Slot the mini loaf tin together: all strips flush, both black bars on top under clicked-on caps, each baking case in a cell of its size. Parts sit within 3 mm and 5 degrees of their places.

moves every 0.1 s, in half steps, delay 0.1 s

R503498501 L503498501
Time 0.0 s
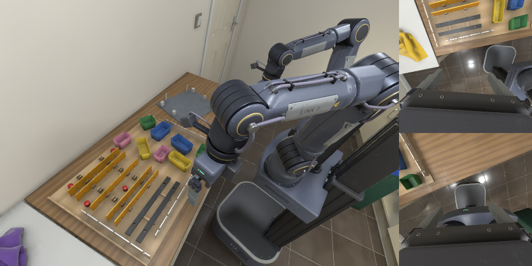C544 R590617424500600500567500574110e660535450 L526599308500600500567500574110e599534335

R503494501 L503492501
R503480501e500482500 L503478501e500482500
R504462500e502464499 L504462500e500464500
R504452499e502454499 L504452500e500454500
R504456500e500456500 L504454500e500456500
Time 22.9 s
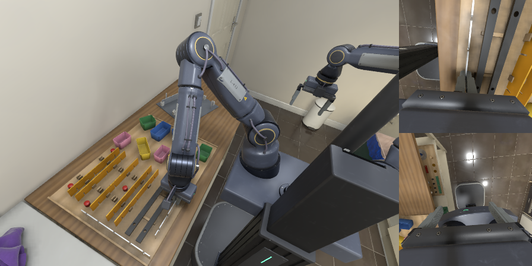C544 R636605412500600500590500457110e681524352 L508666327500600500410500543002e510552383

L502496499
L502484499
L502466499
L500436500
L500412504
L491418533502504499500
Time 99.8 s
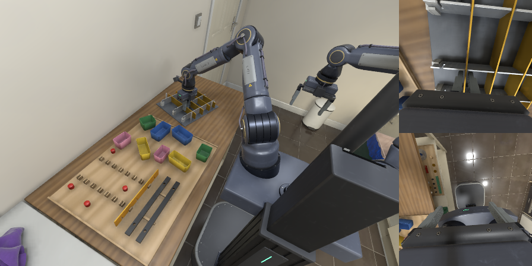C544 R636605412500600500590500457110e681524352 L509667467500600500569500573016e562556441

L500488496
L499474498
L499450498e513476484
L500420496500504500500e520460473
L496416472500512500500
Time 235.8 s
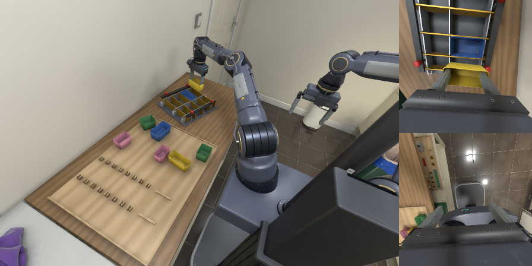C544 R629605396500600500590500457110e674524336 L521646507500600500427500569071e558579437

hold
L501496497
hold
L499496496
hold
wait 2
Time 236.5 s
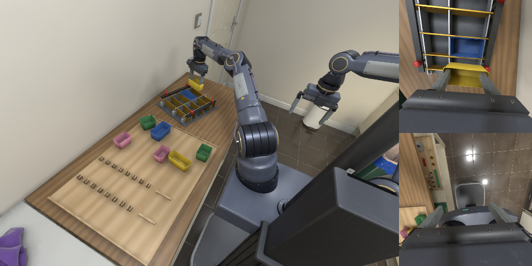C544 R629605396500600500590500457110e674524336 L521645507500600500427500569071e557579437

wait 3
L503510497
L503524497
L502536495
L500536496
L500526496
L501518497
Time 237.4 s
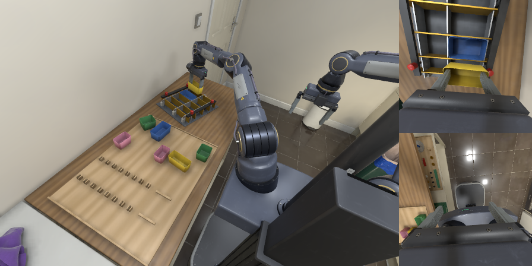C544 R629605396500600500590500457110e674524336 L521653506500600500427500569071e558582438

L501516497
L501522497
L501532497
L501540497
L501532497
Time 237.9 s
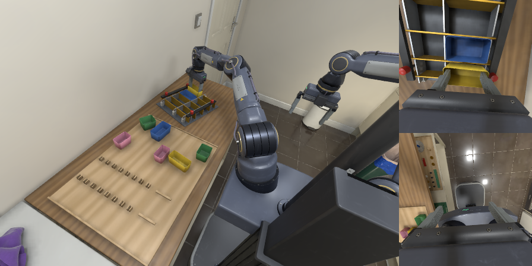C544 R629605396500600500590500457110e674524336 L521659506500600500427500569071e558584439

L501520497
L501508497
hold
hold
L501498497500498500492
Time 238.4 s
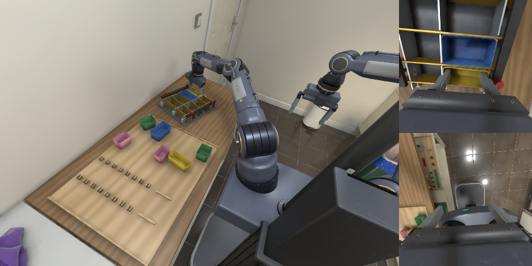C544 R629605396500600500590500457110e674524336 L521664506500600500427500569071e558587439

hold
L500498496501500502492
hold
hold
hold
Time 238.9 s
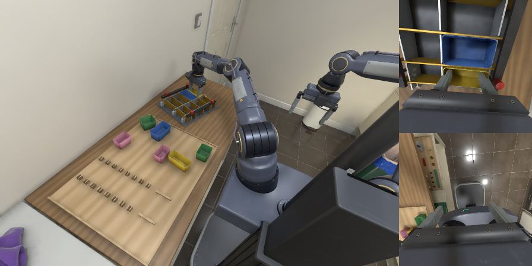C544 R629605396500600500590500457110e674524336 L521664506500600500427500568063e559587439

L502490499
L502478499
L499454496
L498428494
L487422477500502500500e505456490
L466438449500506500500e509442484
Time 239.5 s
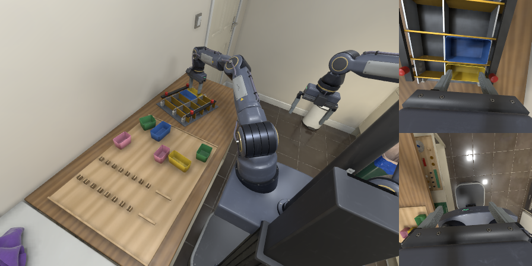C544 R629605396500600500590500457110e674524336 L521656506499600500427499568063e558582438

L444464425500506500460
L436484415500506500460
L433494412500506500460
L435498411500506500500
L435498411498504501460
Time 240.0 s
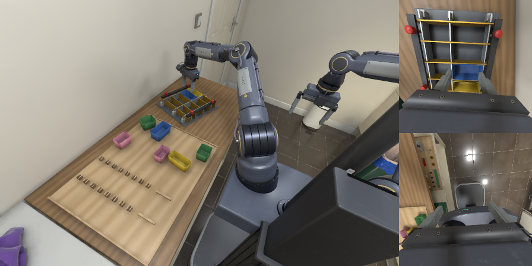C544 R629605396500600500590500457110e674524336 L507647489500600501431499572055e558567432

L435496413498504501472e476474481
L433496412500506500500e471478481
L435498411500506500500
L435498413500504500500
L435498413500504500500
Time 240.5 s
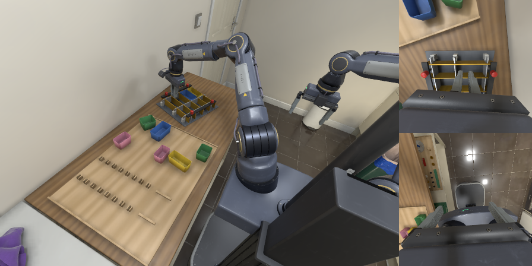C544 R629605396500600500590500457110e674524336 L490647466500600500434500575013e551559426

L433498412500506500500
L435498413500506500500
L435496411498504501500
L435496411498504501500
L435498413500506500500
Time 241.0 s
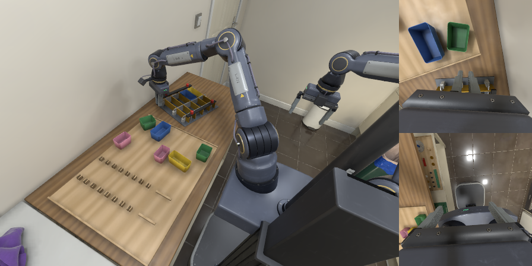C544 R629605396500600500590500457110e674524336 L473647444500600500438500578013e540555420

L438498419e455508483
L452498435500504500500
L469498456
L482498475
hold
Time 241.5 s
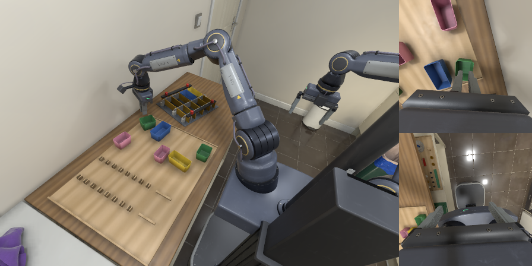C544 R629605396500600500590500457110e674524336 L459647425500600500441500581013e530557415

L500498496
hold
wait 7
L501500497
hold
hold
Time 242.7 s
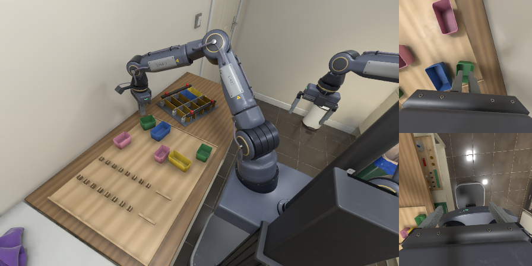C544 R629605396500600500590500457110e674524336 L458647424500600500441500581013e529557415

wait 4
L506506500
L512516504
L521534511
L525546516
L519552512
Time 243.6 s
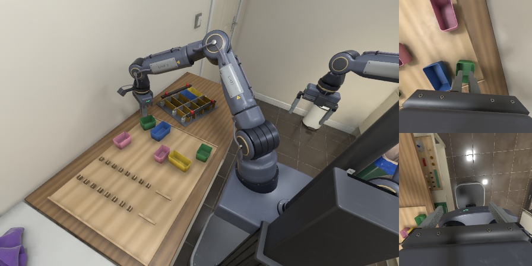C544 R629605396500600500590500457110e674524336 L460651426500600500441500581013e530558416

L513552506
L504538499
L502524499
L501512497
hold
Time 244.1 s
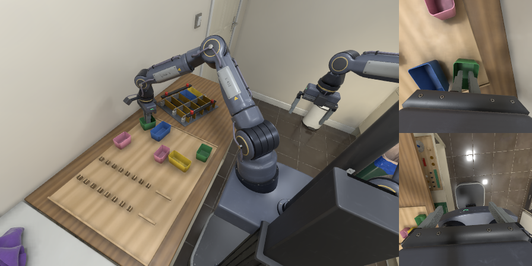C544 R629605396500600500590500457110e674524336 L463663428500600500441500581013e529563419

hold
hold
L501496497501498502517
hold
L501498497500500500500
hold
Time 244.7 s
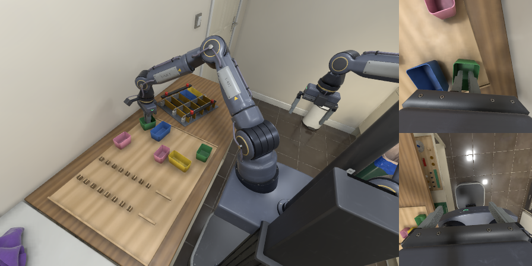C544 R629605396500600500590500457110e674524336 L463663428499600500440500580013e529563419

hold
hold
L501492497
L501480497
L501454497
L501426497
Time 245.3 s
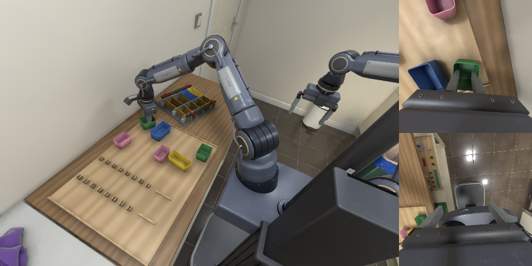C544 R629605396500600500590500457110e674524336 L463662428500600500440500580028e529562419

L505418502502508499500
L514428508500522500500e524464485
L529452521500532500500e529472491
L547474536500536500500
L562488547500538500500
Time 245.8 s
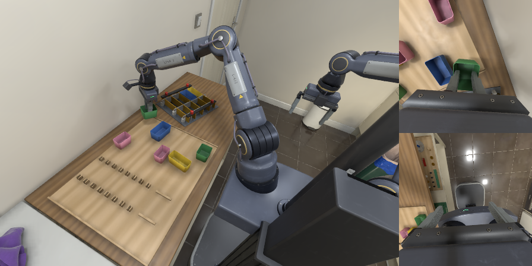C544 R629605396500600500590500457110e674524336 L466645430500600500451500587028e535552415

L566494550500538500500
L568498549500538500500
L566500550500538500500
L568500551500538500500
L565500548500536500500
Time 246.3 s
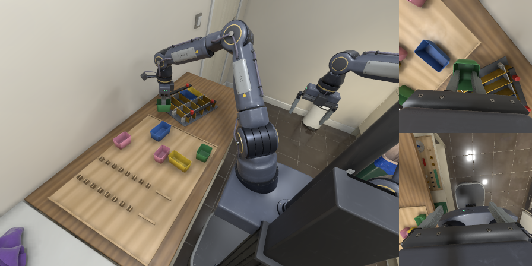C544 R629605396500600500590500457110e674524336 L484644445499600500488500599028e546546414

L566500550500536500500
L566500552500538500500
L566500550500538500500
L568500551502538499500
L568498551502538499500e530504512
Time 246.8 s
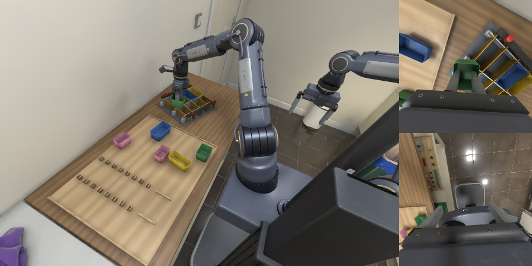C544 R629605396500600500590500457110e674524336 L499645457499600500518500598028e552545415

L568498549500538500500
L566500550500536500500
L566500552500538500500
L565500548500536500500
L562498545500534500500
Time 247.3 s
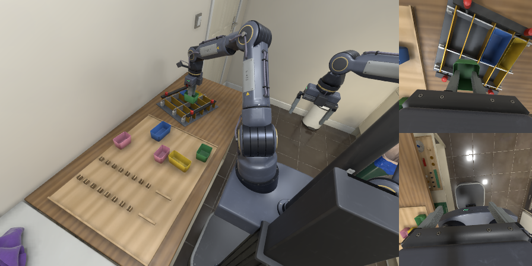C544 R629605396500600500590500457110e674524336 L517645472499600500550500586028e559547418

L553498538500528500500
L535500525500520500500
L519500512500512500500
L508498504
L504496499
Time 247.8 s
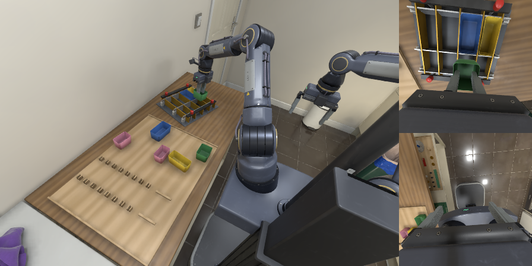C544 R629605396500600500590500457110e674524336 L528645481499600500568501573028e563549421

hold
hold
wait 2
L499498496
hold
hold
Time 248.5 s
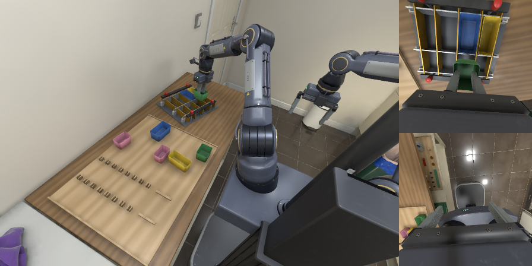C544 R629605396500600500590500457110e674524336 L528645481499600500568501573028e563549421

hold
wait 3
L501510497
L501524497
L501534497
L501534497
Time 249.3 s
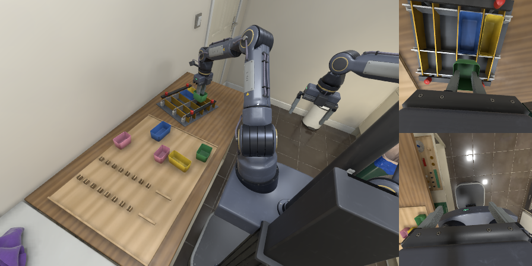C544 R629605396500600500590500457110e674524336 L528649481499600500568501573028e563550422

L501528497
L499518498502500499500
L501516497
L501522497
L501534497
